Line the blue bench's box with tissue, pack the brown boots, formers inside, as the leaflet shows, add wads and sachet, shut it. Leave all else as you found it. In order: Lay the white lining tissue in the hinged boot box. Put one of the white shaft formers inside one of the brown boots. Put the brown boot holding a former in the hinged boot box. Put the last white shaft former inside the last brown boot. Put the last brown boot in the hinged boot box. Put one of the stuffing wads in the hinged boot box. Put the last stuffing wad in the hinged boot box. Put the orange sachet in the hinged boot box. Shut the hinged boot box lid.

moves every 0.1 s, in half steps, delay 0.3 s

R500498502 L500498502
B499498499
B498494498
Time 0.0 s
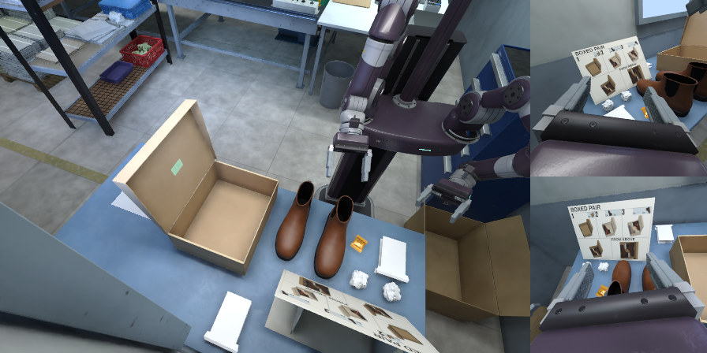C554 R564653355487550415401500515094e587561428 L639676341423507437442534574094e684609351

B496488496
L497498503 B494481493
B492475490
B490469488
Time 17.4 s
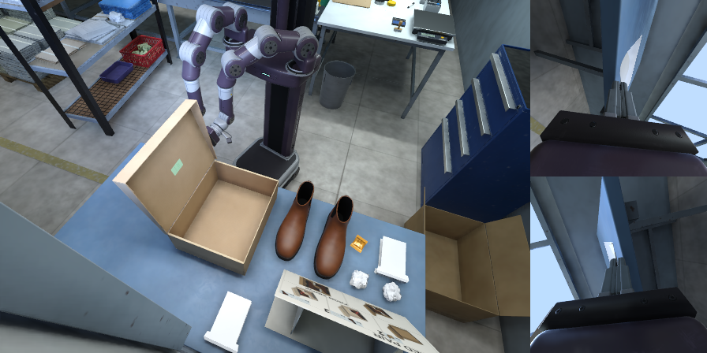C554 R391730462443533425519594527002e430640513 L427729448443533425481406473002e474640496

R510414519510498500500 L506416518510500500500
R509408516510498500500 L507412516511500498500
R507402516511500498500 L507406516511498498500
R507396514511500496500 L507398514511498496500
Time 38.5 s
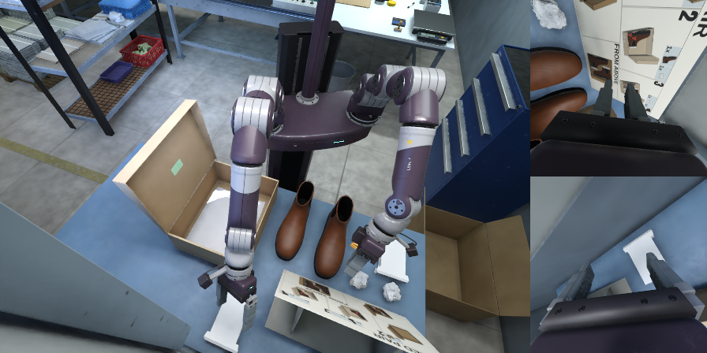C554 R483695272491583445427533560094e496597353 L563678296464585461456448427025e591586373

R493572513517476516500
R496540509508486510500
R499514506503494505500
R502502502500498502500
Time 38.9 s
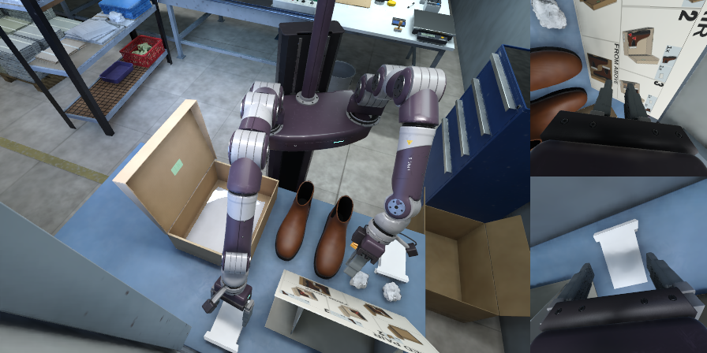C554 R479717277489593465411506544094e494615346 L563678296464585461456448427025e591586373

hold
hold
R502500502
R502506500
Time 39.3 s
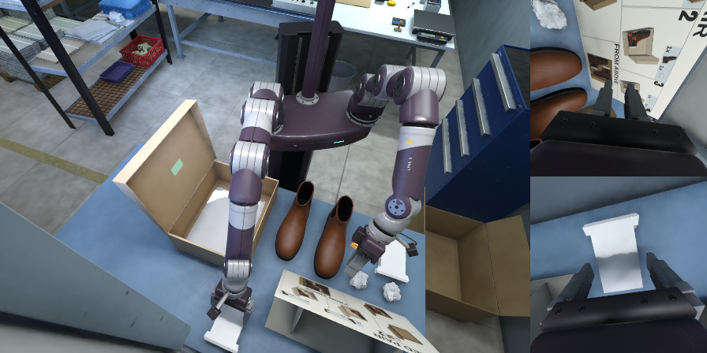C554 R479723278487594468408500538094e494620345 L563678296464585461456448427025e591586373

R502518498
R502528498500498500500
R501534496
R501532496
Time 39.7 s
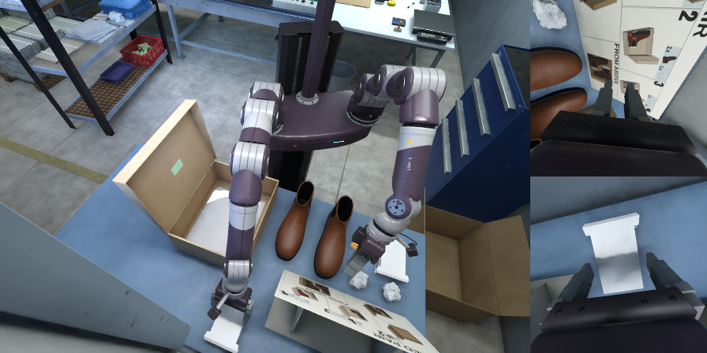C554 R479725277487594468408500538094e495622345 L563678296464585461456448427025e591586373

R502522500
R502510500
hold
hold
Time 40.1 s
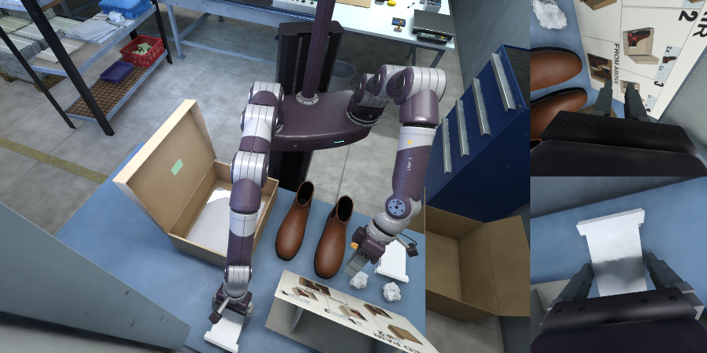C554 R479732276487594469407500537094e494630344 L563678296464585461456448427025e591586373

R502496502500500500497
R502498502500500500496
R502498502498500500497
hold
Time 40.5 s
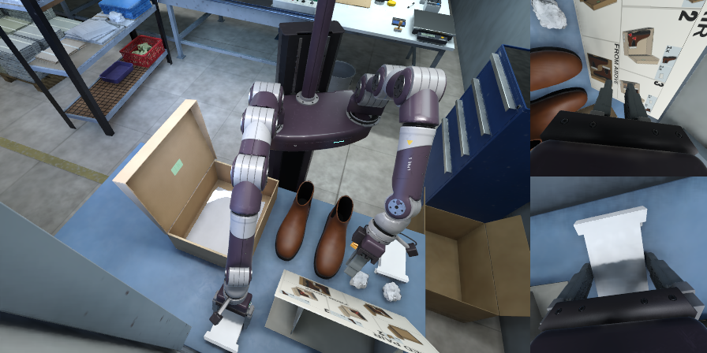C554 R479733276487594468407500537094e494630344 L563678296464585461456448427025e591586373

R502496502500500500497
hold
R502496502500500500497
hold
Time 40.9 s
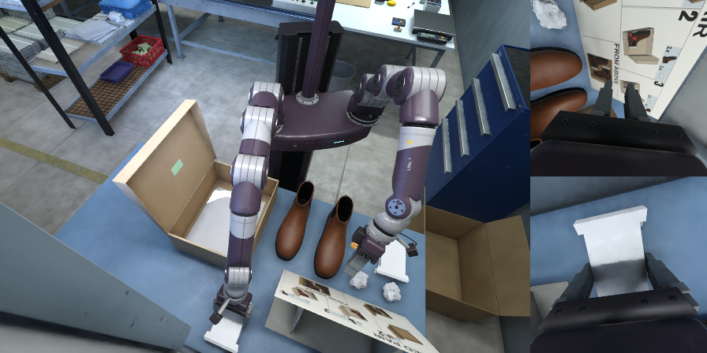C554 R479733276488594468407500537088e494630344 L563678296464585461456448427025e591586373

hold
hold
hold
R502488502 L502498502500500500530
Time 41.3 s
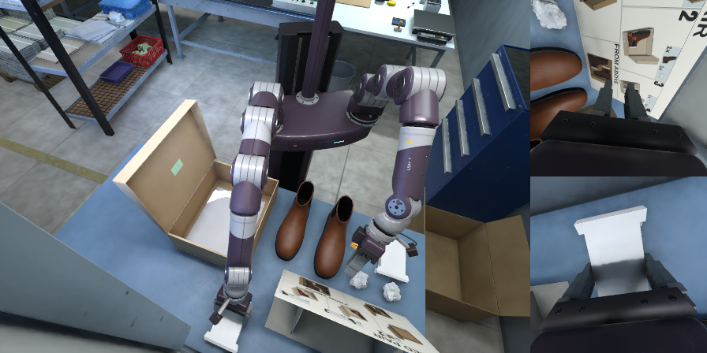C554 R479733276488594468407500537084e494630344 L563678296464585461456448427025e591586373

R502476502
R502454502
R501440504
R502448502
R502468502
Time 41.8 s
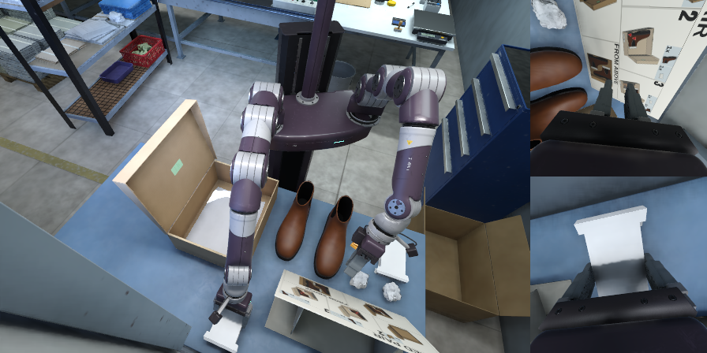C554 R479730276488594468407500537084e494628344 L563678296464585461456448427025e591586373

R502484502
hold
hold
hold
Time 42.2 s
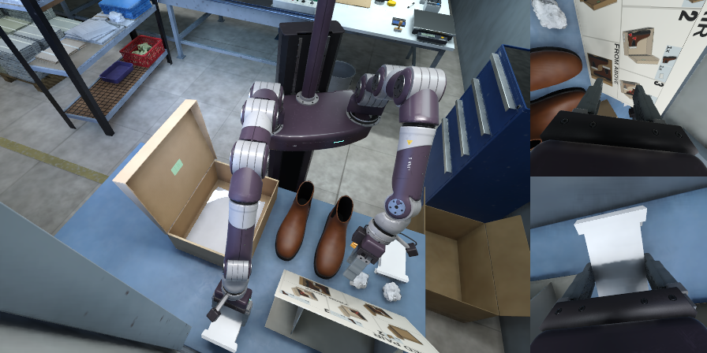C554 R479721276488594468407500537084e495619345 L563678296464585461456448427055e591586373

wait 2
R502494502 L502494502
R502484502e501488496 L502486502e500490498
R502470502e501474496 L503472503e501476496
R502458502e500466498 L503458503e500462498
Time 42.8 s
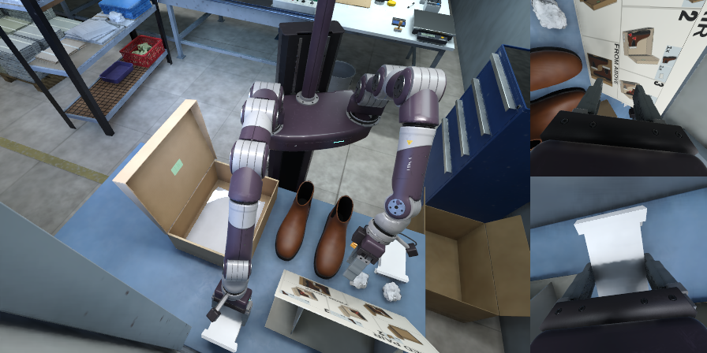C554 R479721276488594468407500537084e495619345 L563678296464585461456448427055e591586373

R502450502e502458500 L501450504e500458500
R502442502e502452500 L501444504e500454502
R502450502e500458500 L502450502e500458500
R502456502e500464498 L502456502e501462496
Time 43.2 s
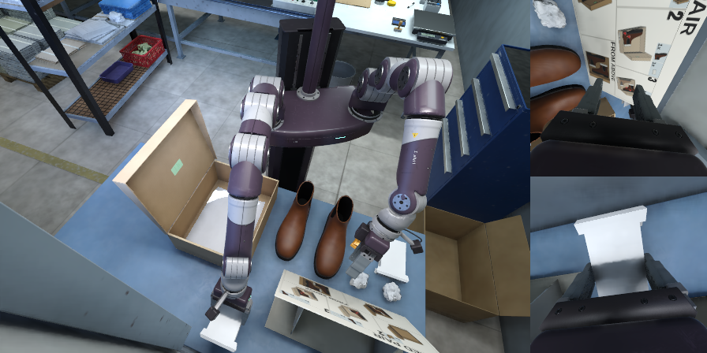C554 R479714276488594468407500537084e494613345 L563671296464585461456448427055e591581373

R502456502e500462498 L502458502e501462496
R502452502e500460498 L502454502e500460498
R502456502e500462498 L502456502e500462498
R502456502e500464498 L501458504e501462496
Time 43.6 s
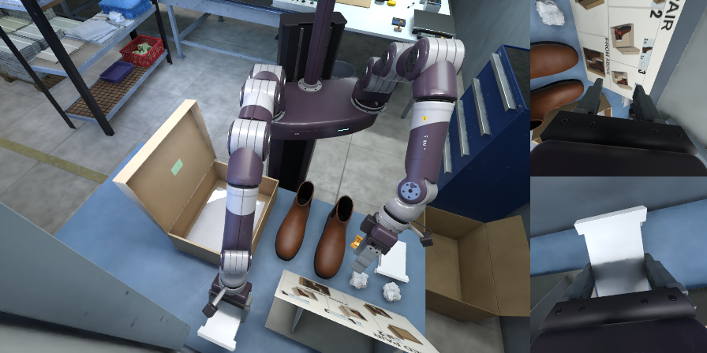C554 R479703276488594468407500537084e495603345 L563660296464585461456448427055e591570373

R502456502e500462500 L503456505e501460496
R502454502e500460500 L503454503e500460498
R501462504e500466498 L502462502e501466496
R502472502e500476498 L502474502e500472492
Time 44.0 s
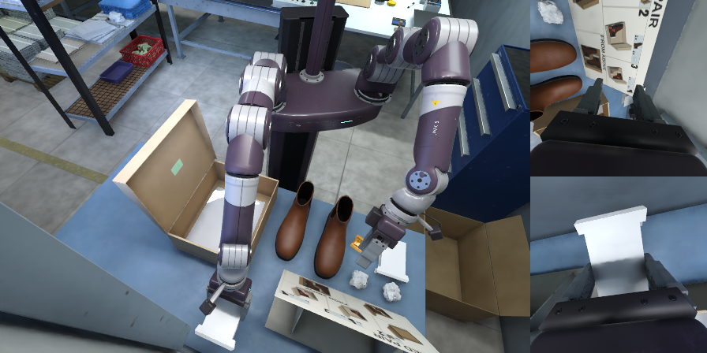C554 R479692276488594468407500537084e495591345 L563649296464585461456448427055e591559373

R502486502 L502488502
hold
hold
hold
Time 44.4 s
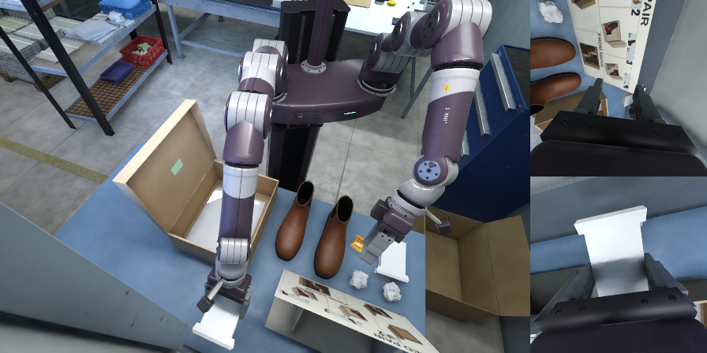C554 R479687276488594468407500537084e494585345 L563644296464585461456448427055e591552373

hold
R505496507498500500500 L503498507502498502500
R510496512497500497500 L506498511505492505500
R519498527495502495500 L509500523513482513500
R527498545493502492500 L513502534520474521500
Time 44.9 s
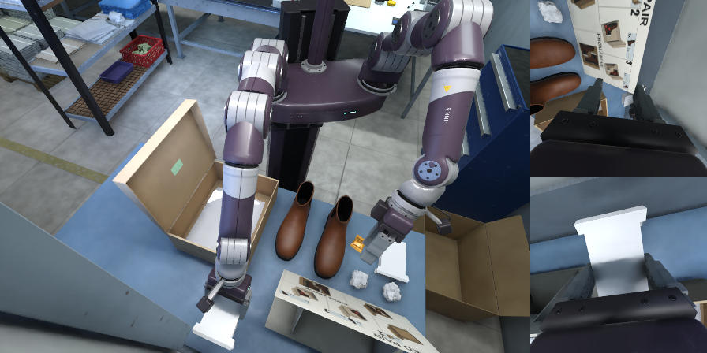C554 R479687276488594468407501537084e494584345 L563644296464585461456448426055e591552373

R529496562492502492500 L515504542525468524500
R526496569491500494500 L518504547529464527500
R521496570491496496500e504478536 L518504547527464526500e512496501
R519498570492494498500e507492553 L519506543525466524500e513498499
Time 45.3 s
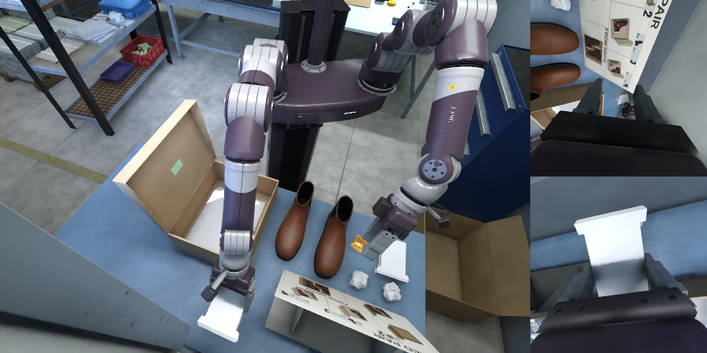C554 R483687283491593464408506538084e495577347 L565645301460585465474453415055e594550374

R523498573494488499500e507490551 L519506545526466522500e522492503
R526498575494480499500 L520504547527464524500e521492505
R533496575494472499500 L518504547527462524500e523494507
R539494572495466497500 L518506547529460525500e523496507
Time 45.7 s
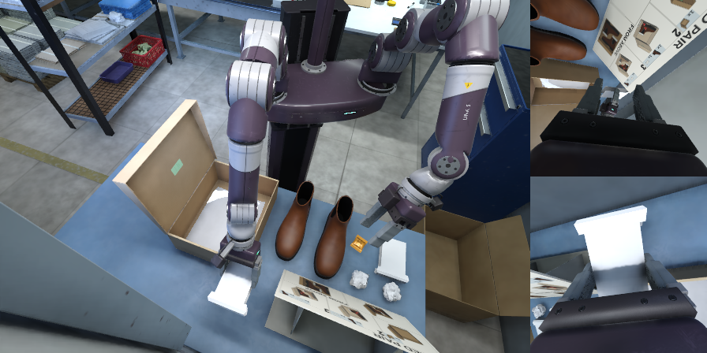C554 R487687296494591458407511535084e496574354 L568646309453583470503468405055e597549375

R545492565493460492500 L516506547529460525500e521496507
R554490561492456488500 L512504546529462525500e521496507
R562488555493452484500 L513502544529462525500e521500505
R569484550492450482500 L515502544527462524500e523500507
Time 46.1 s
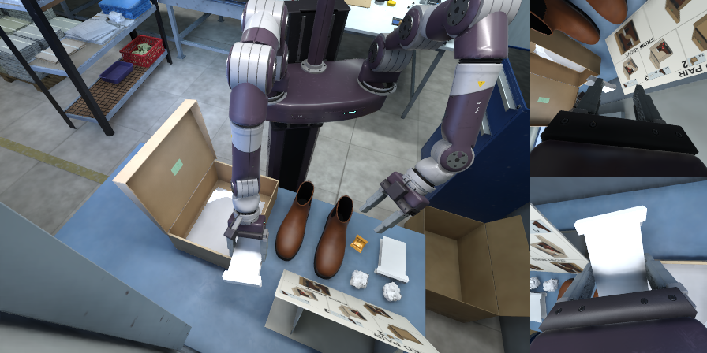C554 R495686313506588453402514512084e495568362 L573648320445579473539495408055e603546377

R574482545490448481500 L517502545527462524500
R579482540490446481500 L519502545527462524500
R582482535490448481500 L519504545528462523500
R583482531490448481500 L519502543526462522500
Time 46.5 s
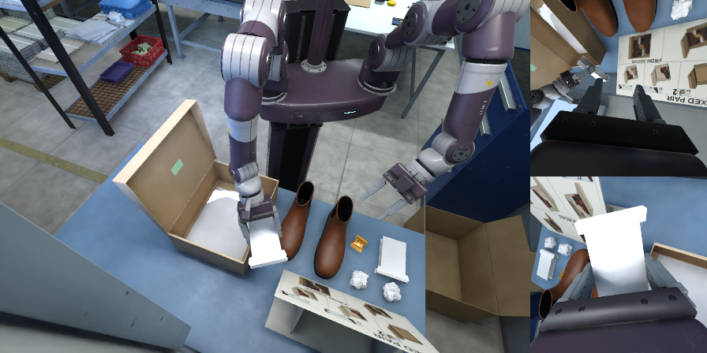C554 R508683324533583454406524476084e492567363 L576649330439574472563523426055e608546379

R582480528487446483500 L517502543524462520500
R580480528487446483500 L514502540524464520500
R580480528487448483500 L510504537524464520500
R577482529485448482500 L508502530524464520500
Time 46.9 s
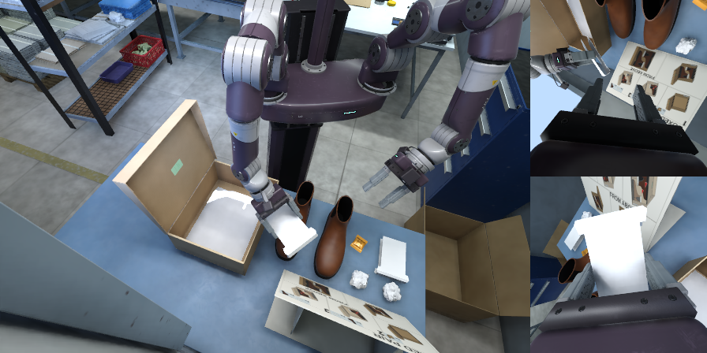C554 R524680330556575464423531445084e494568361 L580649338436570468574545450055e612545381

R575480531485446482500 L505502522524464522500
R571478532485448484500 L501502515522464521500
R563480532485450484500 L498502510520466521500
R552482532487456485500 L497502505516470520500
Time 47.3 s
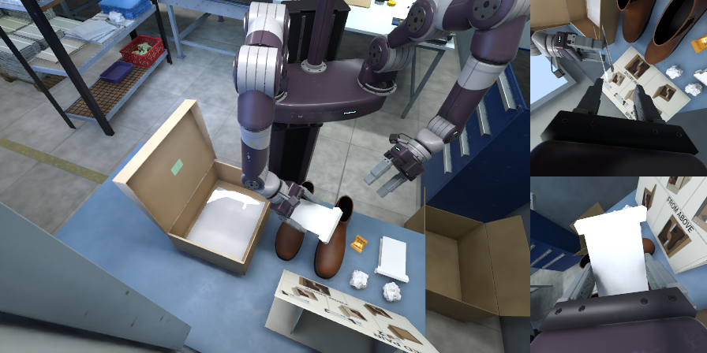C554 R542676336575564483454531417084e499571358 L582650345435566462575563482055e616545383

R536486524490468488500 L498502502511478515500
R519492515493480492500 L498500500507488508500
R507496506
hold
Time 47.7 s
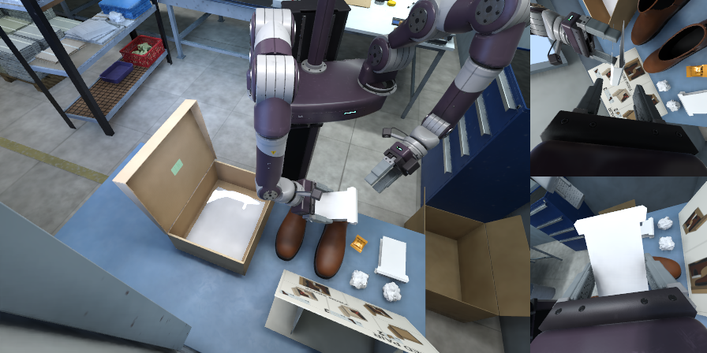C554 R556672343583555506491525404084e507573356 L582651347436562455565575511055e617547382

R500498502 L497498503500500500500
hold
L500498502
L498500500
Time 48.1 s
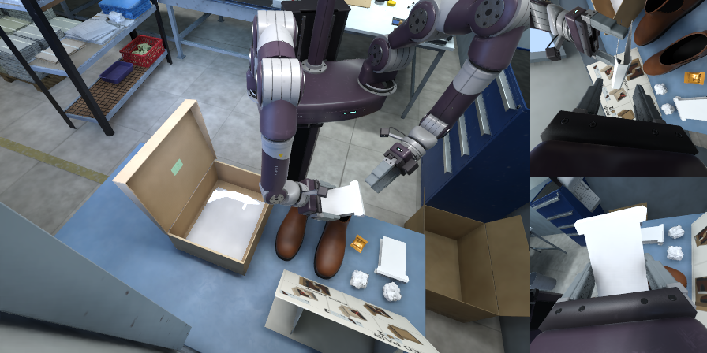C554 R558671344584552512500522403084e509574355 L582651347436561454561577517055e617548381

L494504499500498502500
L485512493
L474520486498496502500
L469528483
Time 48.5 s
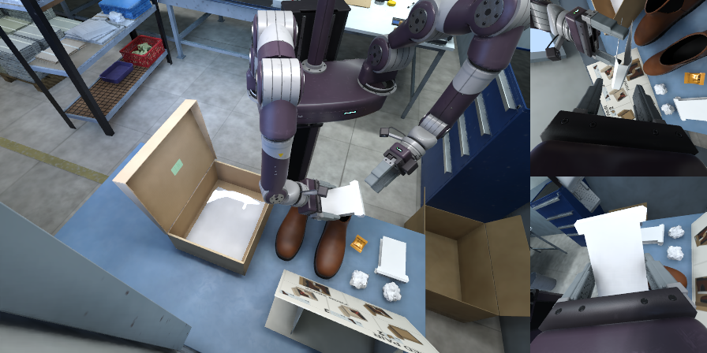C554 R558671344584552512500522403084e509574355 L581652347436561453561577517055e617548380

L468530479
L475522484500500500500
L485512493
L494504499
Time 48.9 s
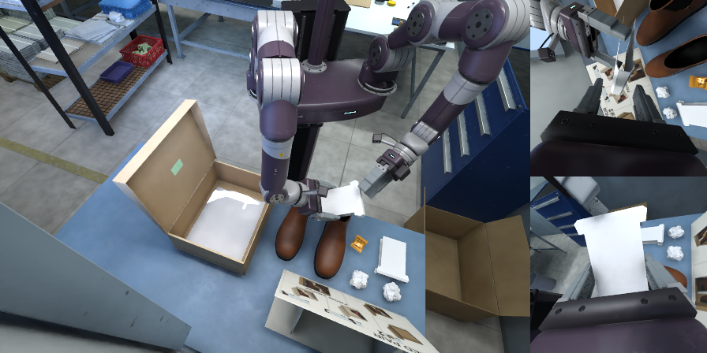C554 R558671344584552512500522403084e509574355 L576657343436560452560578518055e612555375

L498500502
hold
L500498502500500500497
L500498502500500500496
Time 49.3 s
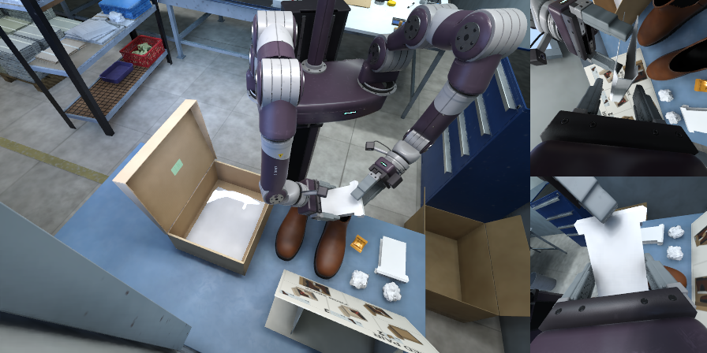C554 R558671344584552512500522403084e509574355 L573660341436560452560578518055e610557373

L500498502500500500497
hold
L502498502500500500497
hold
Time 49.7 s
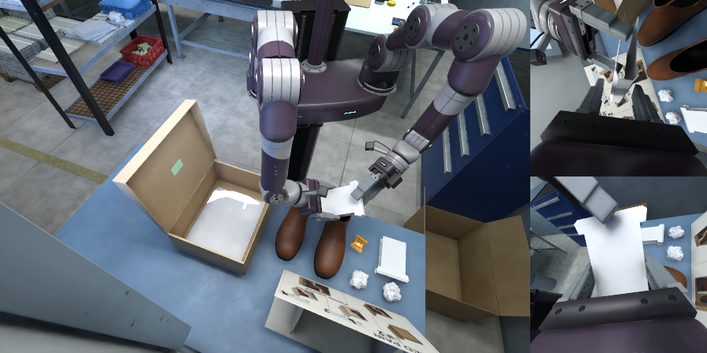C554 R558671344584552512500522403084e509574355 L573660341436560452560578518051e609556373

L500500502500500500497
hold
L499498504500500500497
hold
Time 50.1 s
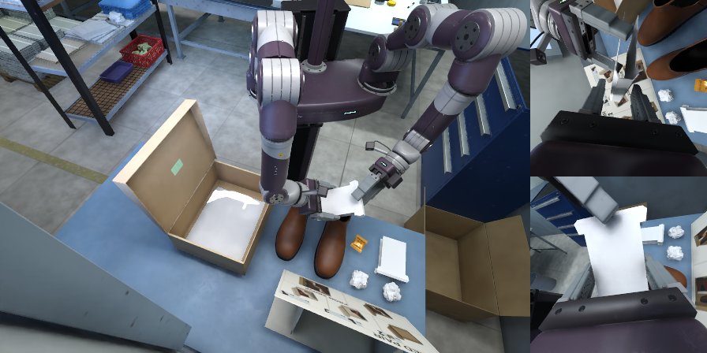C554 R558671344584552512500522403084e509574355 L573660340436560452560578518043e610556373

L500498502500500500497
hold
L500498502500500500497
hold
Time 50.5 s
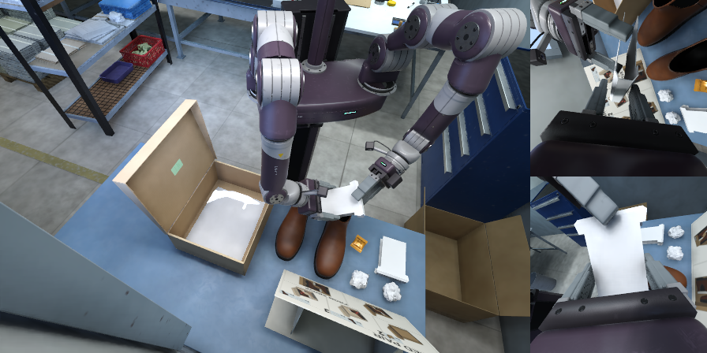C554 R558671344584552512500522403084e509574355 L573660341436560452560578518037e610556373

L500498502500500500497
hold
L502498502500500500497
hold
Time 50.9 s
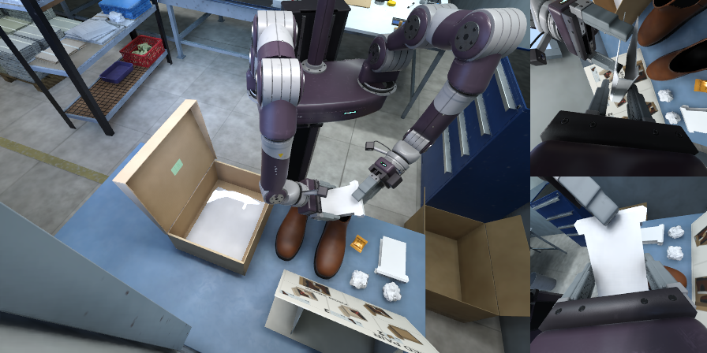C554 R558671344584552512500522403084e509574355 L573660341436560452560578518031e609556373

L499500504498500500497
hold
L500498502500500500500
L500498502
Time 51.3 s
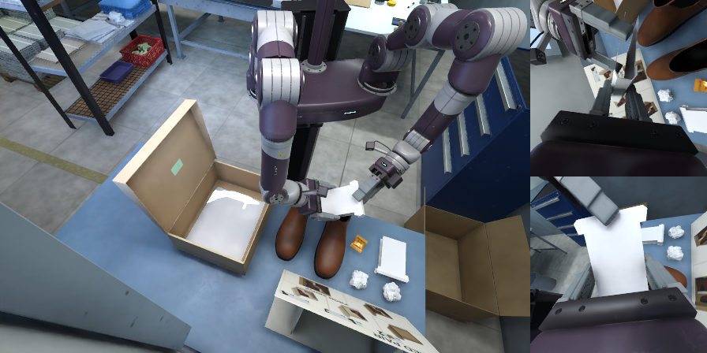C554 R558671344584552512500522403084e509574355 L573660340436560452560578518028e610556373

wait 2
R501498504500500500510
R499498504
R493494503
R482488500
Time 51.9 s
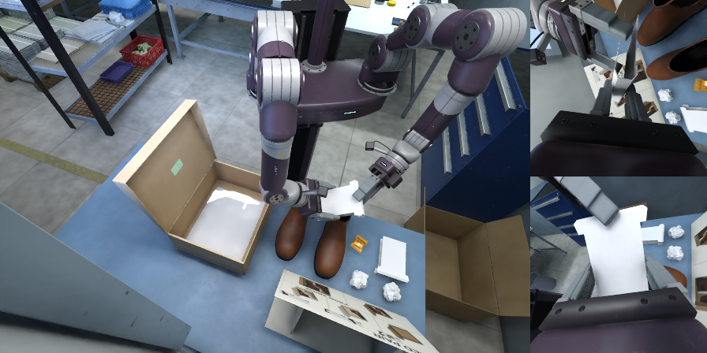C554 R558671344584553512500522403084e509574355 L573660341436560452560578518026e610556373

R460474497
R442462493 L499498504499502496500
R446464494 L501498506495506485500
R460474497 L504496509490512471500
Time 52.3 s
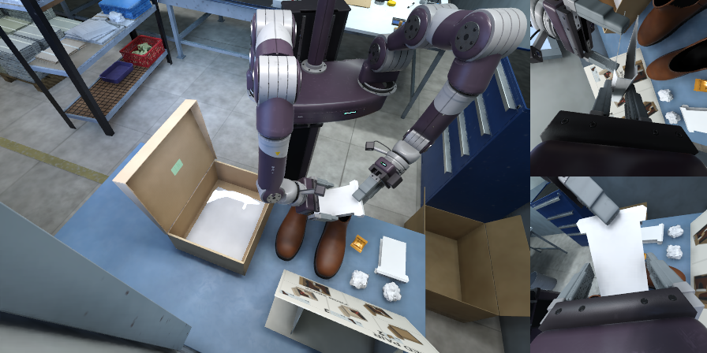C554 R554668344584553512500522403094e505571356 L573660341436560452560578518026e609556373

R480486500 L510490512487518458500
R496494501 L515486516486522450500
L517484518487524446500
L518482520490528444500
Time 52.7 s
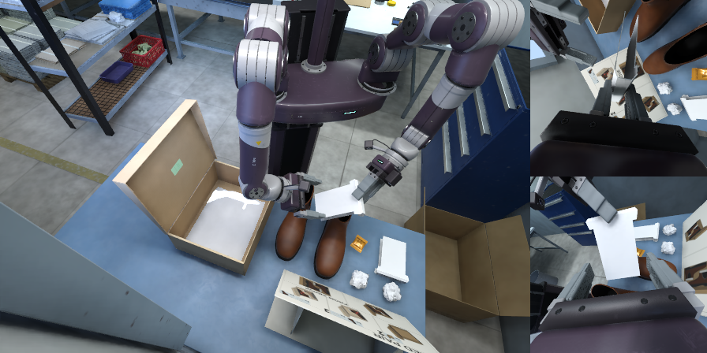C554 R545663343584553512500522403094e499567358 L574659342443567453572568510026e607553375

L518482520494530445500
L518486520497530448500
L515500518502532453500
L509512514507530459500
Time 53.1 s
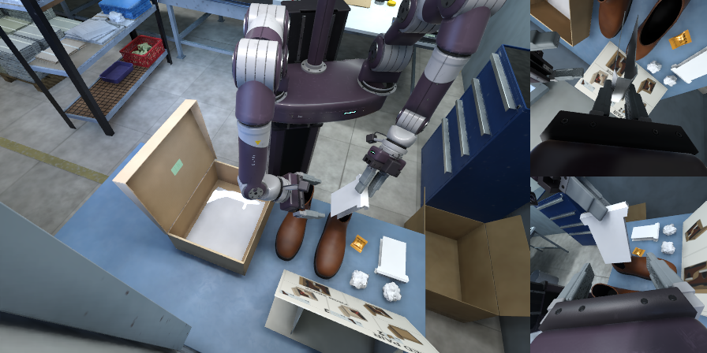C554 R545662343584552512500523403094e498567358 L577656345464582455593534489026e599542385

L504514509508520471500
L499510506505512485500
L499506506
hold
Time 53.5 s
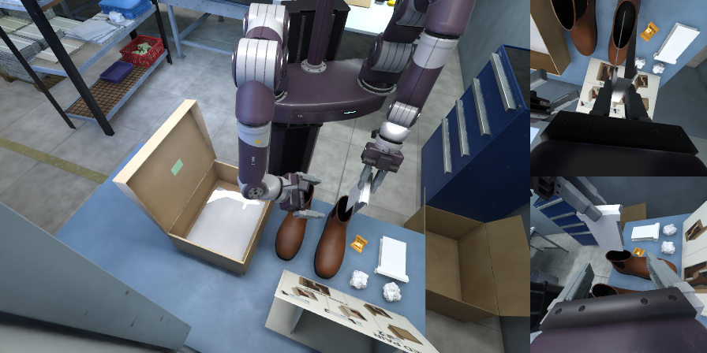C554 R545662343584552512500523403094e499567358 L580657349484591463595504468026e593538391

L502498502500500500500
hold
hold
L495504505502498500500
